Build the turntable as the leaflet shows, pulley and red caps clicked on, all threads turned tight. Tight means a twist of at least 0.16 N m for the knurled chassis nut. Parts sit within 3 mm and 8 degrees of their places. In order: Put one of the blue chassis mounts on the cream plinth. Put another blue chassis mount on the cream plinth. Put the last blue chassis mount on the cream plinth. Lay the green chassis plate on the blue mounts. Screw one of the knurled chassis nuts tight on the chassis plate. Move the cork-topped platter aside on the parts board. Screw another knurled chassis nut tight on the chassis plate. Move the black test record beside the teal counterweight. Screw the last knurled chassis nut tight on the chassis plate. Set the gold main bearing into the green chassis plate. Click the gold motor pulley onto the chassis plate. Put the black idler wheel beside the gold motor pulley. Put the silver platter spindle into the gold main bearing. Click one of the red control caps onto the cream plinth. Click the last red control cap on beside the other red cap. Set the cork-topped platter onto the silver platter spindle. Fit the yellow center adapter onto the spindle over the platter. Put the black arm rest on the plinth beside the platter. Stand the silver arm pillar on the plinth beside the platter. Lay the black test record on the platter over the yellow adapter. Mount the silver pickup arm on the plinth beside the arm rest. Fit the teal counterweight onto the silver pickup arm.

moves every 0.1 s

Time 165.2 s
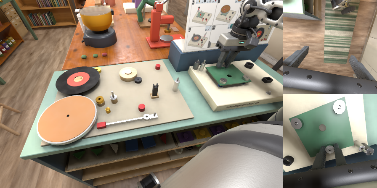C548 R586580363500600500400500502023e613527296 L393546237500600500503500400110e385522173 E468548

R500500500500552500500
R500500500500553500500
R500500500500553500500
R500500500500552500500
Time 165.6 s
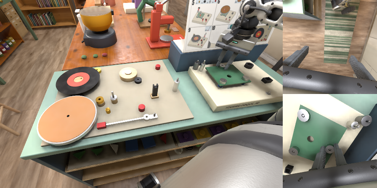C548 R586580363500600500432500573023e613527296 L393547237500600500503500400110e385521172 E468548

R500500500500552500500
R500500500500553500500
R500500500500553500500e500503500
R500500500500549500510
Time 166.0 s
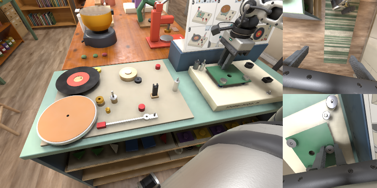C548 R586579363500600500504500600025e613526296 L393546237500600500503500400110e385521172 E468548

R500500500500531500506
R500500500500508500500
R500500500500479500500
R500500500500457500500
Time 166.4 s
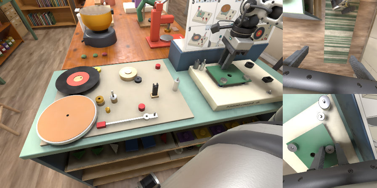C548 R586579363500600500499500600029e613526296 L393546237500600500503500400110e385521172 E468548

R500500500500448500500
R500500500500447500500
R500500500500447500500
R500500500500448500500
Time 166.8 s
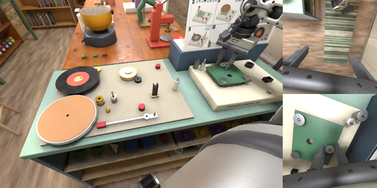C548 R586579363500600500428500569029e613525296 L393546237500600500503500400110e385521172 E468548

R500500500500448500500e500503501 Le499500500
R500500500499447500500
R500500500500447500500
R500501499500451500482
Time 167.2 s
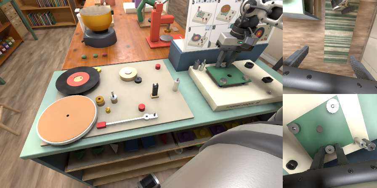C548 R586580363500600500400500497028e613526296 L393546237500600500503500400110e385521172 E468548

R500500500500469500500
R500500500500493500500
R500500500500521500500
R500500500500542500500
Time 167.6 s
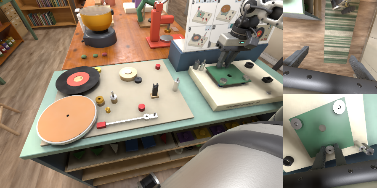C548 R586580363500600500400500502023e613526296 L393546237500600500503500400110e385521172 E468548

R500500500500551500500
R500500500500553500500
R500500500500553500500e500503501 Le499500500
R500500500500553500500
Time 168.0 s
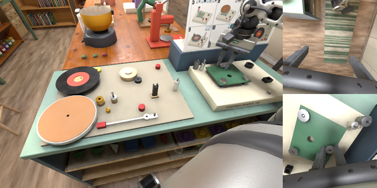C548 R585580363500600500432500573023e613526296 L393546237500600500503500400110e385521172 E468548

R500500500500553500500
R500500500500553500500
R501500500500553500500
R501500500500549500500
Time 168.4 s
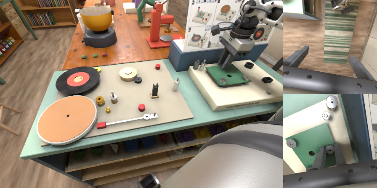C548 R585580363500600500505500600023e613526296 L393546237500600500503500400110e385521172 E468548

R501500500500530500500
R501500500500511500500
hold
hold
